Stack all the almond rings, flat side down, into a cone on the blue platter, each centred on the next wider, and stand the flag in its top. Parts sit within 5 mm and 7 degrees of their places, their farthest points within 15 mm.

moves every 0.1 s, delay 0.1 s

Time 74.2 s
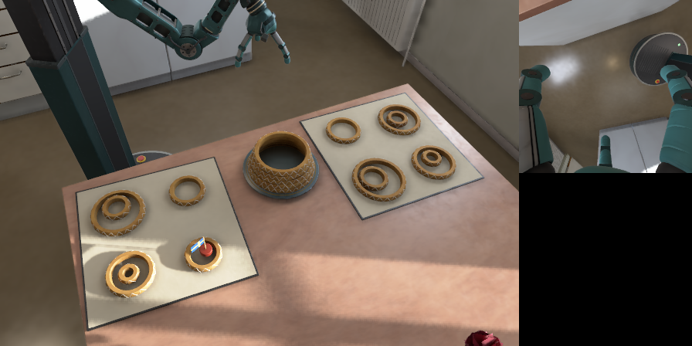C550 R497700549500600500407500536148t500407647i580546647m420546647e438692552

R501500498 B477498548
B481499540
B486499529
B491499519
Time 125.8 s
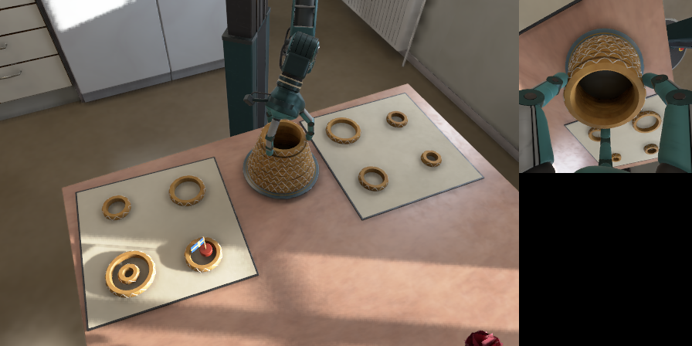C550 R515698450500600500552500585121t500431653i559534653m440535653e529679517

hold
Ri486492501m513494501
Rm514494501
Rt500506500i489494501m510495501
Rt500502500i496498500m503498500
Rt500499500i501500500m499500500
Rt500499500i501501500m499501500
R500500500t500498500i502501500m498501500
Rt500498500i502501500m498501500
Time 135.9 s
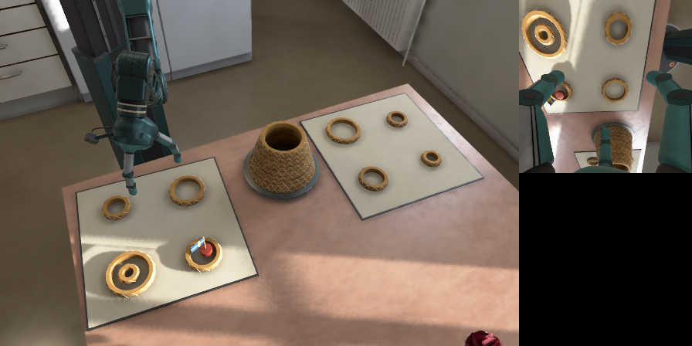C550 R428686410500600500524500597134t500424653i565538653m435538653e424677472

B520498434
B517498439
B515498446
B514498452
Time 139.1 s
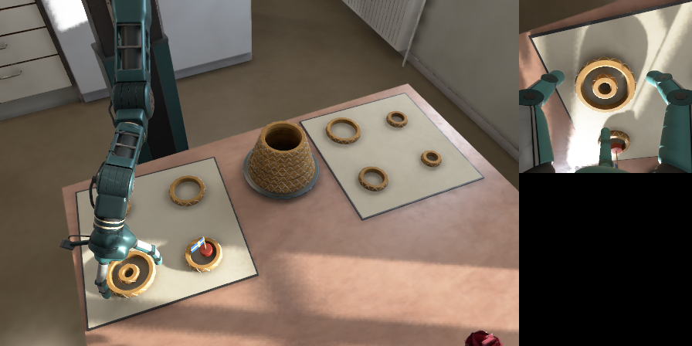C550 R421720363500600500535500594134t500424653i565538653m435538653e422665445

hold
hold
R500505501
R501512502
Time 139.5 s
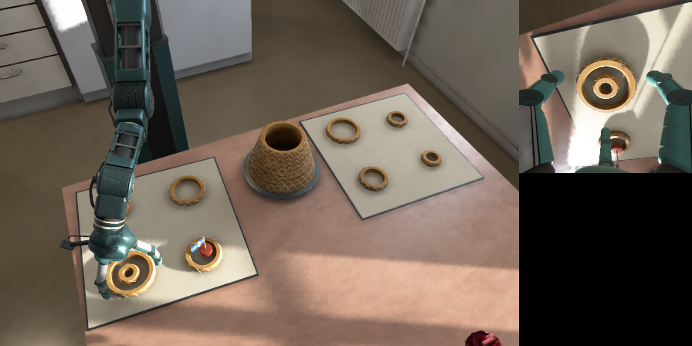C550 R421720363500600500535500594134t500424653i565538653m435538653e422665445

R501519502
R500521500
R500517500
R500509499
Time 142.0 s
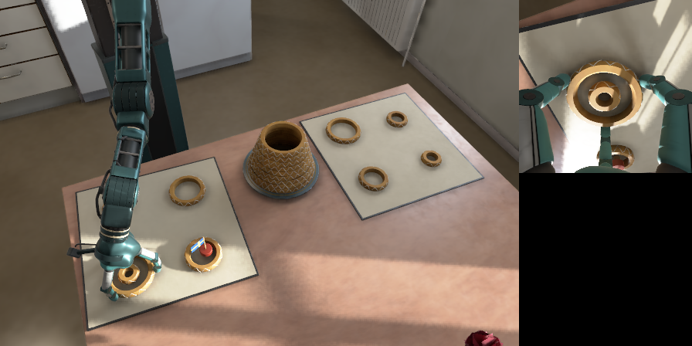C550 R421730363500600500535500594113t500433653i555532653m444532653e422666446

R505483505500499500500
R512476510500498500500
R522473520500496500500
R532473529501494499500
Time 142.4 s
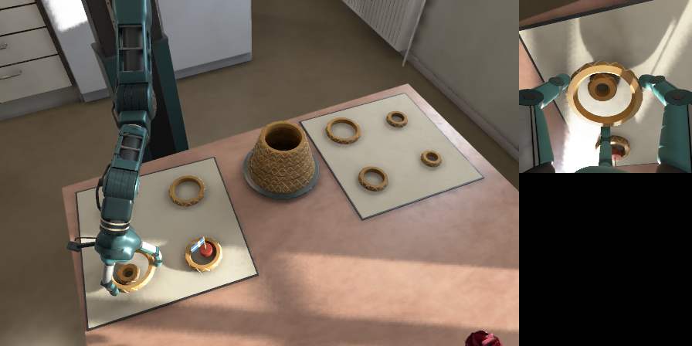C550 R423723365500600500534501594112t500433653i555532653m445532653e423669448

R537475534501493500500
R539476535501492500500
R540477536501492500500
R540477536501491500500
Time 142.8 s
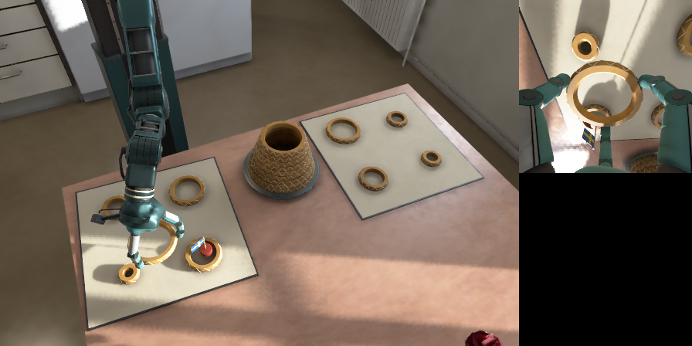C550 R438712379500600499524501597112t500433653i555532653m445532653e429678457

R540478536501490500500
R540479536501490500500
R540479536501490500500i488492500m512492500
R540479535501490500500i488492500m511492500
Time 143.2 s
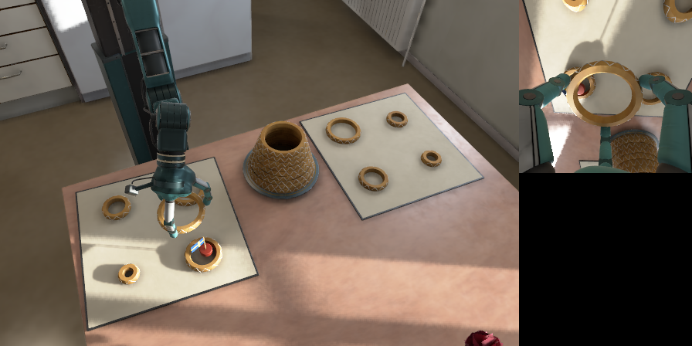C550 R454703394500600499511501599112t500433653i555532653m445532653e436682464

R541480536501489500500i488492500m511492500
R541481536501488500500i488492500m511492500
R541483537500488500500i488492500m512492500
R542486537500488500500i489492500m511492500
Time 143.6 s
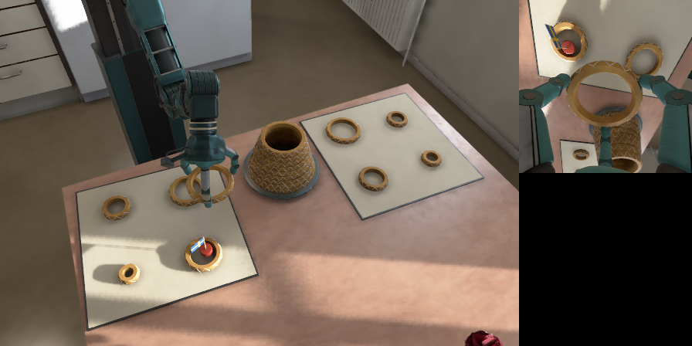C550 R471694410500600500495500600112t500433653i555532653m445532653e445682469

R542489537501487500500i489491500m511491500
R542490537501487499500t500510501i489491501m511491501
R542492538501487499500i489491501m511491501
R543495539501486500500i489491500m511491500
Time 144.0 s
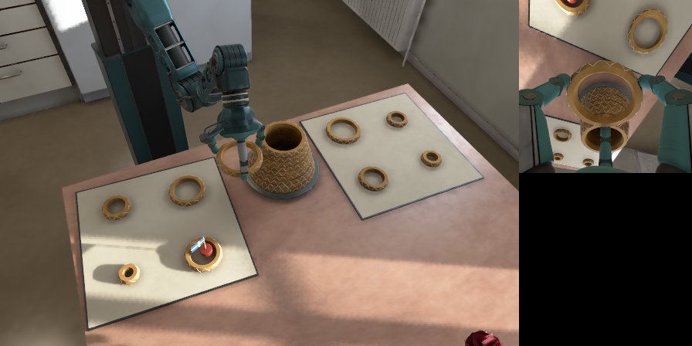C550 R489689426500600499476501597112t500434653i555532653m445532653e455681475

R543497538500486500500i488491500m511491500
R541498537500487500500i489491500m511491500
R535499531500490499500i489491500m511491500
R527500524500492499500i489491500m511491500
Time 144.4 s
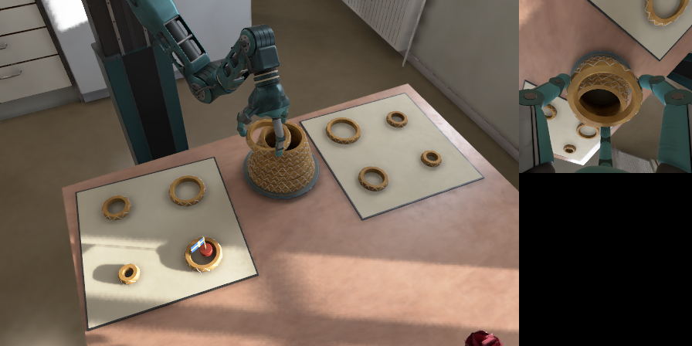C550 R507687443500600500457500590112t500434653i555532653m445532653e464680483

R517501515501495500500i489491500m511491500
R508500508501497500500i489491500m511491500
Ri489491500m511491500
R500500500i489491500m511491500
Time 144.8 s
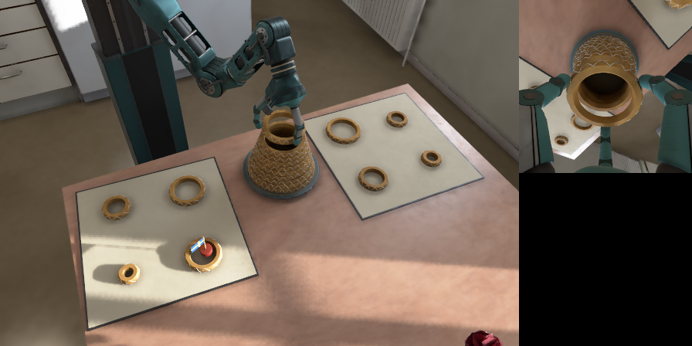C550 R515688450500600500450500586112t500434653i555532653m445532653e468679487

Ri489491500m511490500
Ri489491500m511490500
R500501500i489490500m511490500
R499504499i489490500m511490500
R499508498i489490500m511490500
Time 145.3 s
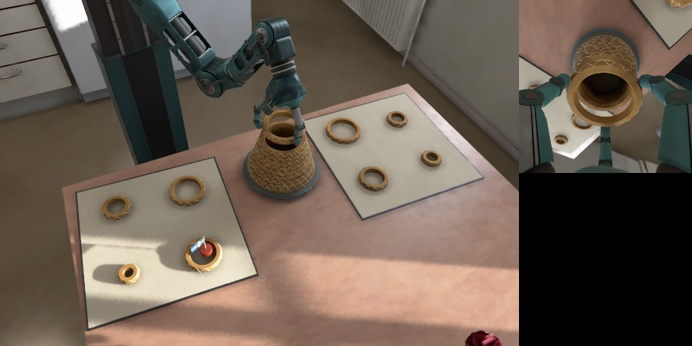C550 R515688450500600500449500586112t500434653i555532653m445532652e468679487

R499513497i489490500m511490500
R499515498i489490500m511490500
R500513499i489490500m511490500
R500508500i489490500m511490500
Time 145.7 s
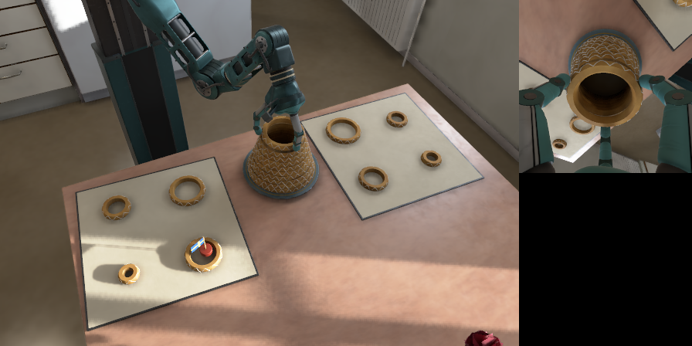C550 R515693449500600500449500586112t500434653i555532653m445532652e465681488

Ri490490500m510490500
Ri490490500m510490500
Ri490490500m510490500
Ri490490500m510490500
Rt500507501i492493501m508492501
Rt500502500i497498500m503497500
Rt500499500i501500500m499500500
Rt500499500i501501500m499501500
Rt500498500i501501500m499501500
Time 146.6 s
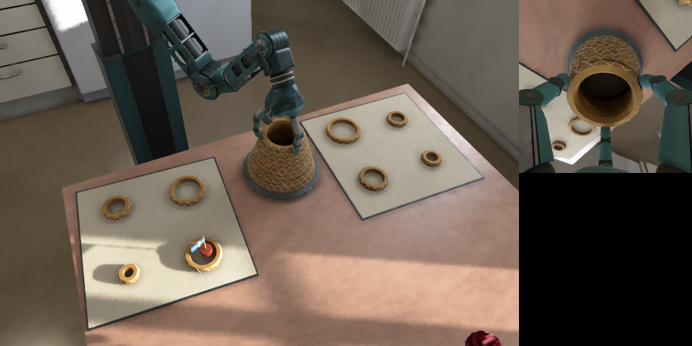C550 R515695449500600500449500586115t500432653i556533652m443533652e464682488

Rt500498500i502501500m498501500
Rt500495500i505503500m495503500
Rt500497500
hold
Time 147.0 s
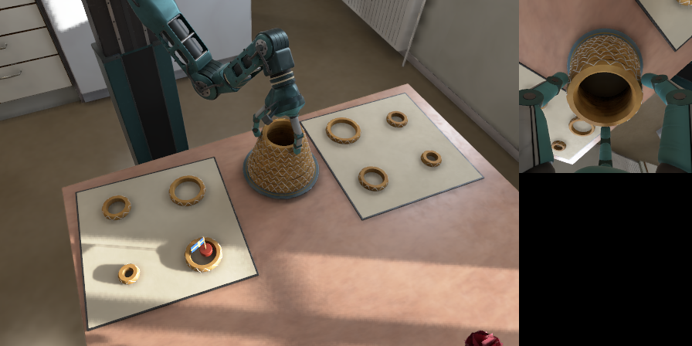C550 R515695449500600500449500586123t500429653i560535653m440535652e464682488

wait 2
R500497500t500500499
R500492501
R503484502500499500500
R508479506500497500500
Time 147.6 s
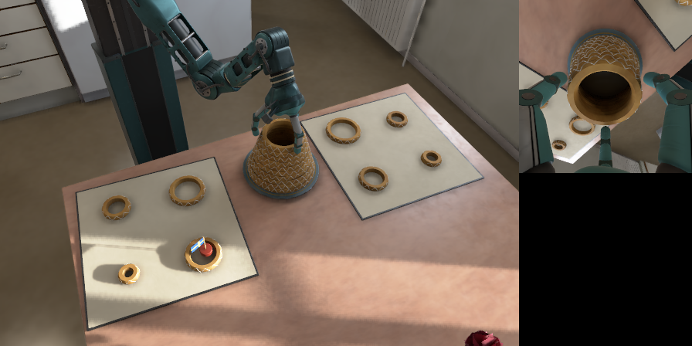C550 R515693449500600500450500586126t500428652i562536653m438536652e465682488

R520482515500493500500
R533488525500490500500
R542493531500487500500
R545497534500486500500
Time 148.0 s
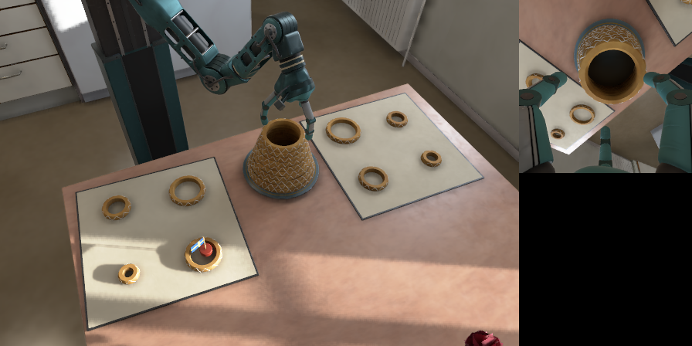C550 R523686455500600500442500581126t500428652i562536653m438536652e472676489

R546503534500487500500
R545510533500487499500
R543518531500488499500
R540526530500489499500
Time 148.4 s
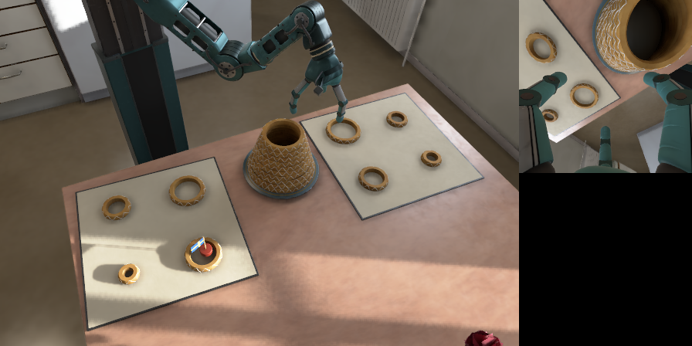C550 R542687470500600500427500568126t500428652i562536653m438536652e480671497

R537533527500491499500
R533540524500492499500
R530543522500493499500
R527543520500494499500
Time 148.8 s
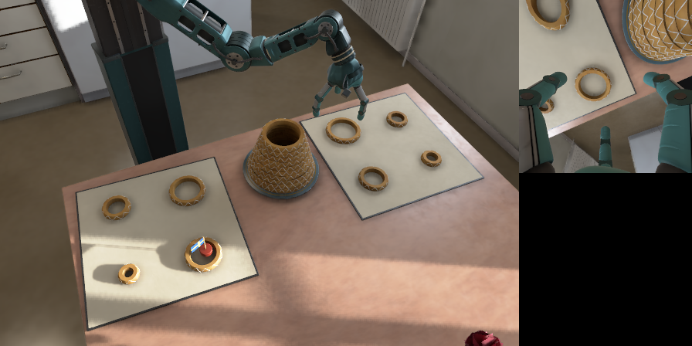C550 R558700482499600500418499557126t500428652i562536653m438536652e484668503

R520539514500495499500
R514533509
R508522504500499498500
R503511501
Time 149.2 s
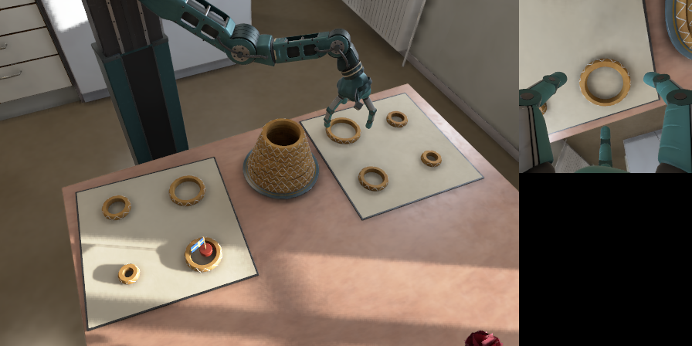C550 R567717489499600500414499551126t500428652i562536653m438536652e487664507

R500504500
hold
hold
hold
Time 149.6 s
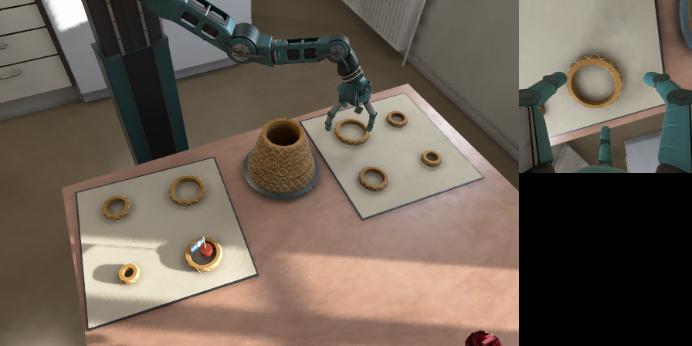C550 R568720489500600500414500551126t500428652i562536653m438536652e487665507

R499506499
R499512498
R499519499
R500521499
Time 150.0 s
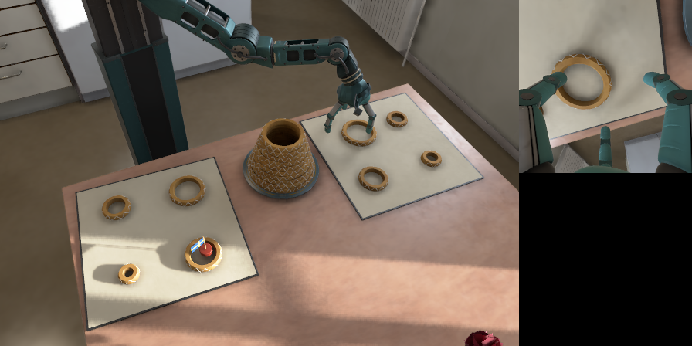C550 R568722489500600500414500551126t500428652i562536653m438536652e487665507

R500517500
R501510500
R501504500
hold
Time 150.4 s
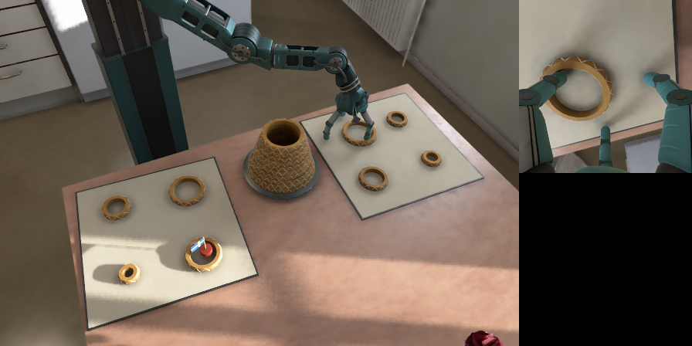C550 R568729489500600500414500551126t500428652i562536653m438536652e487664507

hold
R500496500
R500492500
R499483500
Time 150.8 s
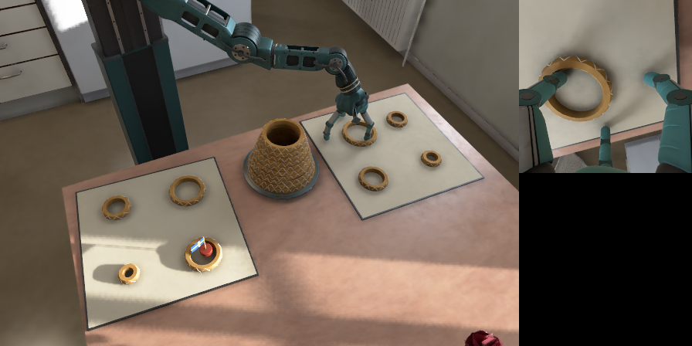C550 R568729489500600500414501551126t500428652i562536653m438536652e487664507

R499477500
R499480500
R500488500
hold
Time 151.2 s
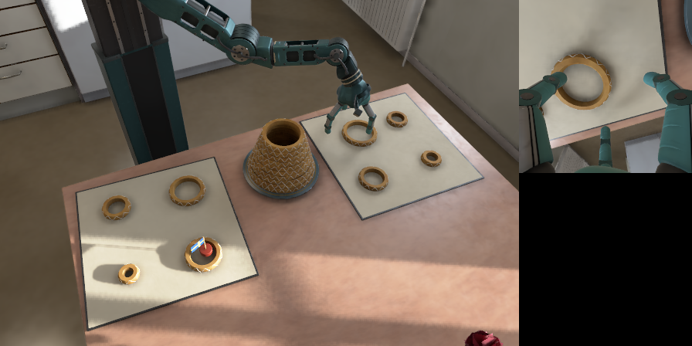C550 R568721489501600500414501551126t500428652i562536653m438536652e487665507

hold
R500500500
hold
hold
R500498500
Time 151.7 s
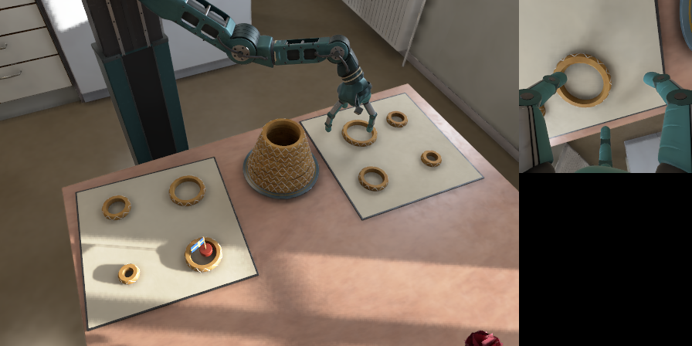C550 R568720489501600500414501551126t500428652i562536653m438536652e487665507

R502494499
R506484499500499500500
R510473498500497500500
R514461497500497500500
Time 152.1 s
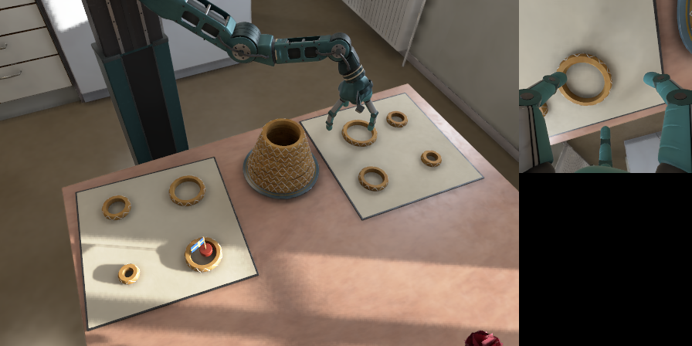C550 R569717489500600500413500550126t500428652i562536653m438536652e488663506

R515454496500497501500
R515450497500497500500
R513451497500497500500
R510459497500497500500
